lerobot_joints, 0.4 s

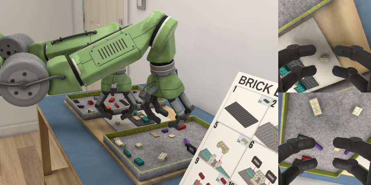R joints 9 -24 88 50 54 -128 -76, 524 -229 101, 22 11 -97, -42 91 1, 24, tips 18 -20 131, 18 20 130, -18 20 130, -18 -20 131. L joints -31 -12 80 36 47 -132 50, 462 -27 49, 1 1 -100, -88 48 0, 24, tips 19 20 131, 18 -20 131, -18 -20 131, -18 20 131. Torso joints 664. Base. Camera 113 -865 425, 43 85 -31, 89 -45 1
{"right_j1.pos": 8.5, "right_j2.pos": -24.2, "right_j3.pos": 88.1, "right_j4.pos": 49.9, "right_j5.pos": 53.6, "right_j6.pos": -127.5, "right_j7.pos": -75.5, "right_grip.pos": 19, "right_thumb_x.pos": 18.4, "right_thumb_y.pos": -19.8, "right_thumb_z.pos": 130.8, "right_index_x.pos": 18.4, "right_index_y.pos": 19.8, "right_index_z.pos": 130.3, "right_middle_x.pos": -18.4, "right_middle_y.pos": 20.0, "right_middle_z.pos": 130.4, "right_ring_x.pos": -18.4, "right_ring_y.pos": -19.5, "right_ring_z.pos": 130.9, "left_j1.pos": -31.0, "left_j2.pos": -11.6, "left_j3.pos": 80.1, "left_j4.pos": 36.5, "left_j5.pos": 47.3, "left_j6.pos": -132.0, "left_j7.pos": 50.4, "left_grip.pos": 19, "left_thumb_x.pos": 18.7, "left_thumb_y.pos": 20.2, "left_thumb_z.pos": 130.6, "left_index_x.pos": 18.4, "left_index_y.pos": -20.1, "left_index_z.pos": 130.9, "left_middle_x.pos": -18.4, "left_middle_y.pos": -20.0, "left_middle_z.pos": 130.7, "left_ring_x.pos": -18.4, "left_ring_y.pos": 20.3, "left_ring_z.pos": 130.6, "t1.pos": 664.2, "forward.pos": 0.0, "left.pos": 0.0, "turn_left.pos": 0.0}

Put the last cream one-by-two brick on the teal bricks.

{"right_j1.pos": 8.5, "right_j2.pos": -24.2, "right_j3.pos": 88.1, "right_j4.pos": 49.9, "right_j5.pos": 53.6, "right_j6.pos": -127.5, "right_j7.pos": -75.6, "right_grip.pos": 19, "right_thumb_x.pos": 18.4, "right_thumb_y.pos": -19.9, "right_thumb_z.pos": 130.1, "right_index_x.pos": 18.4, "right_index_y.pos": 20.5, "right_index_z.pos": 130.5, "right_middle_x.pos": -18.4, "right_middle_y.pos": 20.3, "right_middle_z.pos": 130.5, "right_ring_x.pos": -18.4, "right_ring_y.pos": -19.6, "right_ring_z.pos": 131.0, "left_j1.pos": -30.2, "left_j2.pos": -11.5, "left_j3.pos": 76.1, "left_j4.pos": 37.6, "left_j5.pos": 45.8, "left_j6.pos": -128.1, "left_j7.pos": 45.9, "left_grip.pos": 19, "left_thumb_x.pos": 18.7, "left_thumb_y.pos": 20.3, "left_thumb_z.pos": 130.6, "left_index_x.pos": 18.4, "left_index_y.pos": -19.5, "left_index_z.pos": 130.9, "left_middle_x.pos": -18.4, "left_middle_y.pos": -20.1, "left_middle_z.pos": 130.6, "left_ring_x.pos": -18.4, "left_ring_y.pos": 20.4, "left_ring_z.pos": 130.5, "t1.pos": 664.2, "forward.pos": 0.1, "left.pos": 0.0, "turn_left.pos": 0.0}
